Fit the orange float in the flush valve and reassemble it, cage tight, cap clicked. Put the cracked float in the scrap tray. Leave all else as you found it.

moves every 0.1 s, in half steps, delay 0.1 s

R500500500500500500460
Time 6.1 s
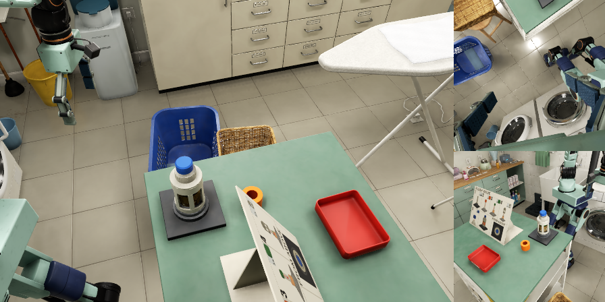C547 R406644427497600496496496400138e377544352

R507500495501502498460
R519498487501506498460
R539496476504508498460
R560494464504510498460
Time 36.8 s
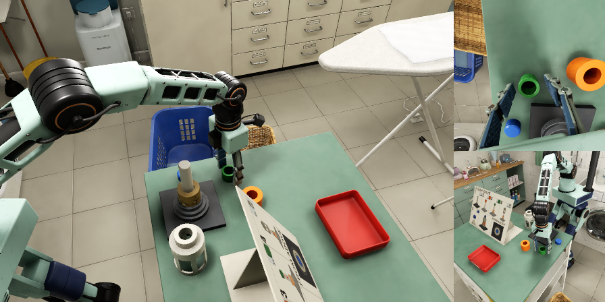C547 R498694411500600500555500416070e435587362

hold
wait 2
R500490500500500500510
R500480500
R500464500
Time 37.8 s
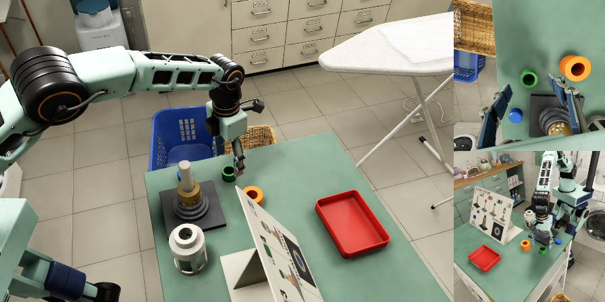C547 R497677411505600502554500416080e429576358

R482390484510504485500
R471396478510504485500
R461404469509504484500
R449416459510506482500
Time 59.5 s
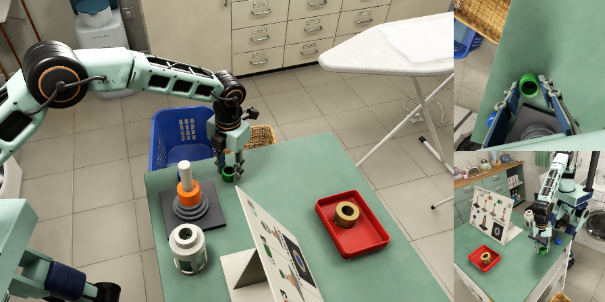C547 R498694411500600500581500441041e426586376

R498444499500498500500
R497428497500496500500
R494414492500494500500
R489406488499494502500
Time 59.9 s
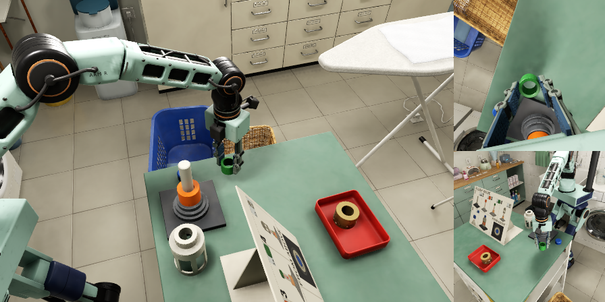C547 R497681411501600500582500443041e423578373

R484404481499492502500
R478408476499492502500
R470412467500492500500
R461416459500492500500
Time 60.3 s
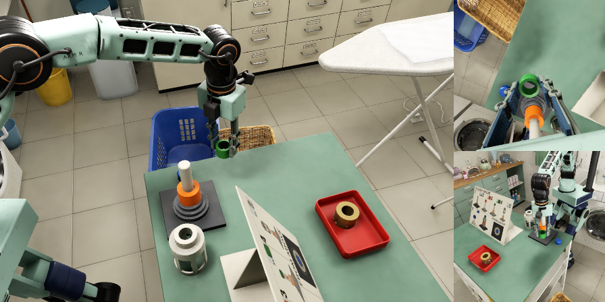C547 R494663407501600500585500447041e418570368

R455428451499494502500e449446467
R453440447499494502500e448450466
R449454446500492503500e447454463
R450470444499492502500e452460461
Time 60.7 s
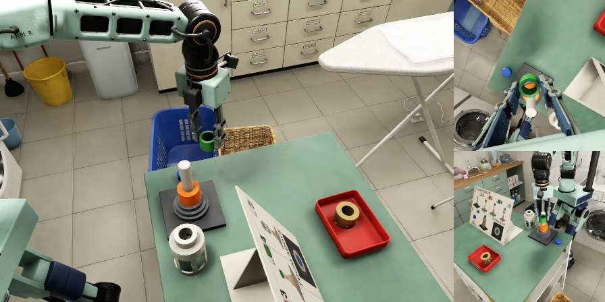C547 R485646398501600501587499451041e406558360

R455486451499492502500e458468466
R463498460499494502500
R474508469499494502500
R483516477
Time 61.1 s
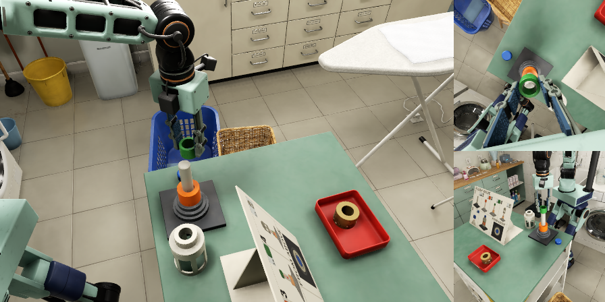C547 R475642387501600501590500456041e396550353

R492516491499498502500
R497510497
R500506500
hold
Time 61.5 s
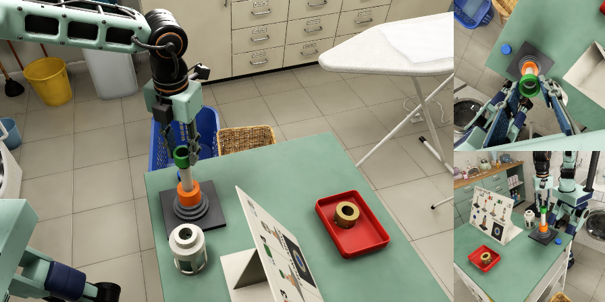C547 R473645384500600500591500458041e395549351

hold
hold
R500506500
R500516500
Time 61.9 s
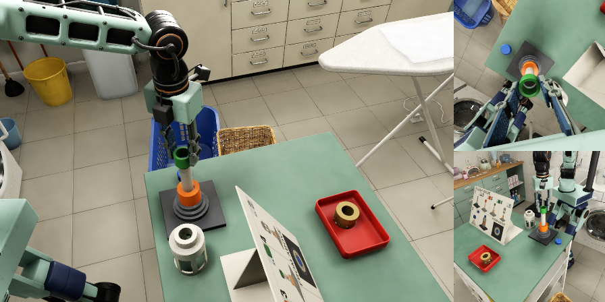C547 R473646384500600500591500458041e395549351

R500522500
R500526500
R500540500
R500554500
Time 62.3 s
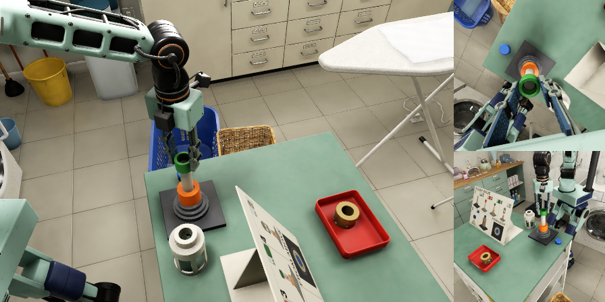C547 R473651384500600500591500458041e396550352

R500560500
R500558500
R500552500
R500540500
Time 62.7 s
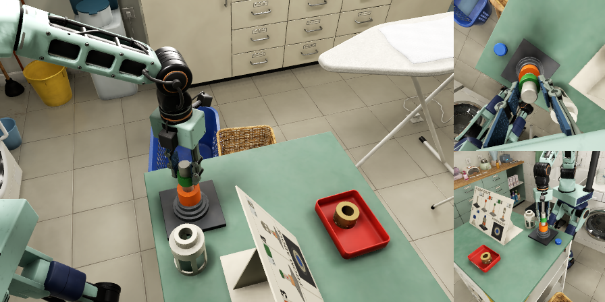C547 R473664384500600500591500458041e400552354

R500530500
R500520500500500500519
R502510501
hold
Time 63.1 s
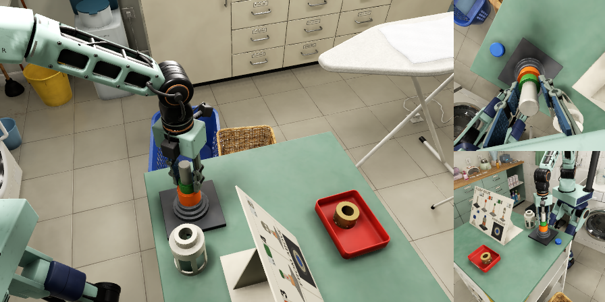C547 R473670384500600500591500458051e403554356

hold
hold
hold
R498484499500500500540
R498464499
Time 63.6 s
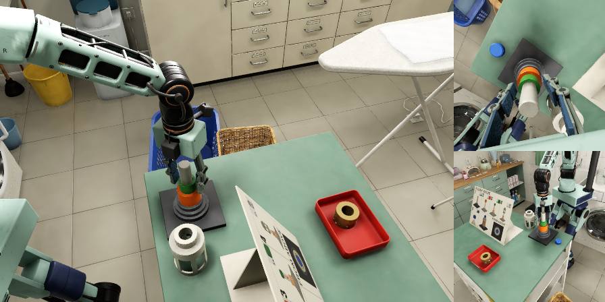C547 R473670384500600500591500458060e403554356

R500438500
R500422500
R500420500
R500428497500498500500
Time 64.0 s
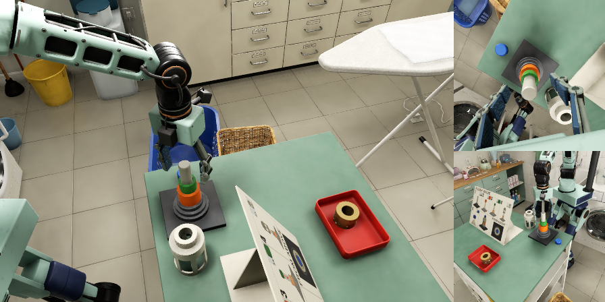C547 R473658384500600500591500458095e398551353

R500448487500490500500
R501472474500480500500
R502496452500472500500
R503514432500466500500
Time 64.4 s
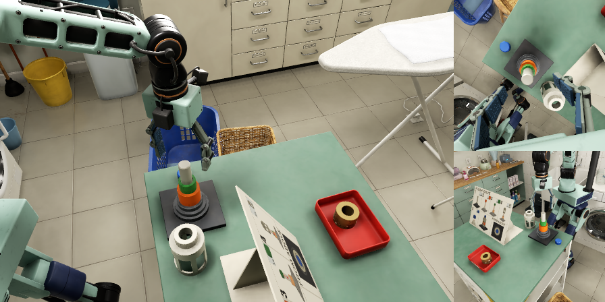C547 R473646381501600500594500465100e395549349

R505528417500462500500
R505536415500462500500
R504538419500464500500
R503538426498464499500
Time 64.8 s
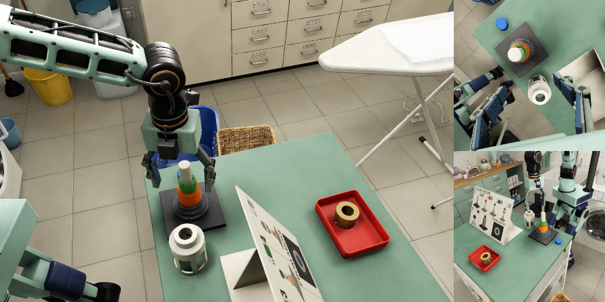C547 R474651365500600501600500492100e394547344

R504532440498462499500
R503526453498464499500
R502520467500470500500
R500514479499476502500
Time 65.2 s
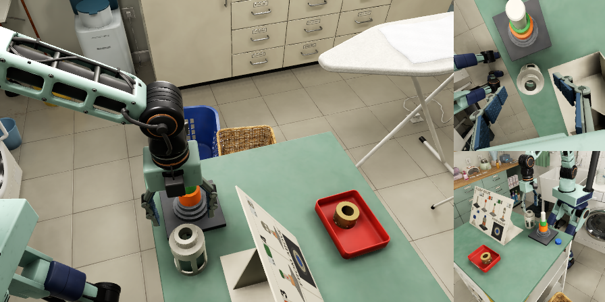C547 R474659350500600501597500522100e397548339

R502506489498486499500
R501500496498496499500
hold
hold
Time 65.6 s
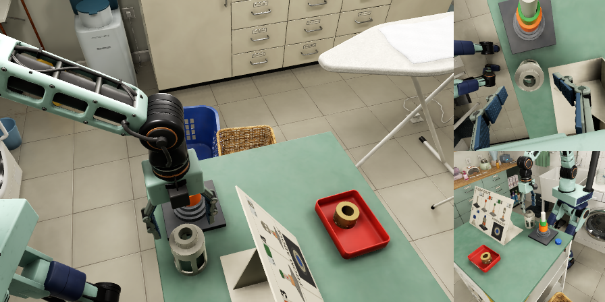C547 R474660348500600500595500531100e397548339

R500514500
R500530500
R501546498e519510511
R501554498
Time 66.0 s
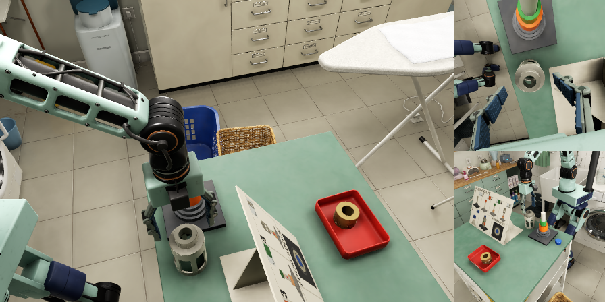C547 R474664348500600500595500531100e400549340

R500552500
R498544499500500500492
R498532499
R500520500
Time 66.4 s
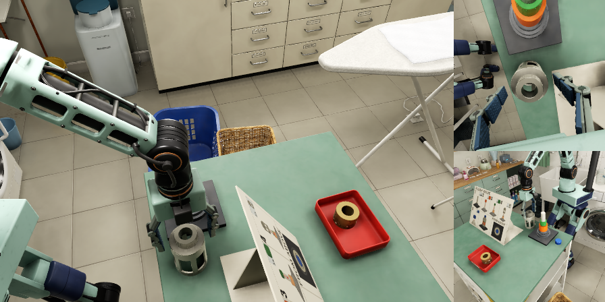C547 R474675347500600500595500531098e404552341

hold
R500502500
R500500500500500500470
hold
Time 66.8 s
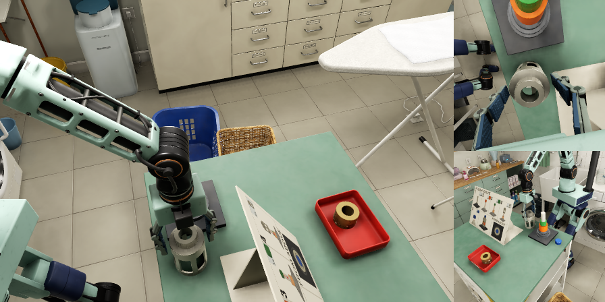C547 R474677347500600500595500531091e405552341

hold
hold
hold
hold
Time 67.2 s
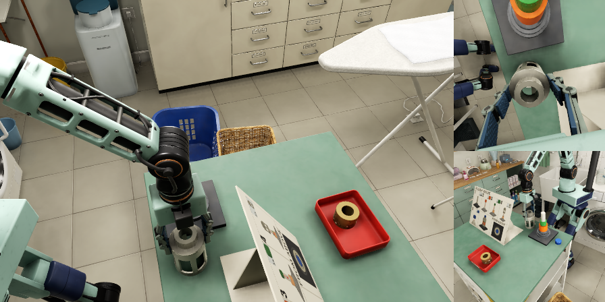C547 R474677347500600500595500531075e405552341

R500486500
R500470500500498500500
R500450500501492498500
R500438503500482500500
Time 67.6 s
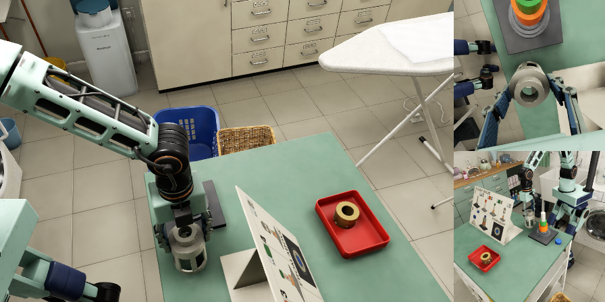C547 R474674347500600500595500531075e403551341

R499426504500474500500
R498422506500468500500
R499418507500464500500
R500418513499464502500
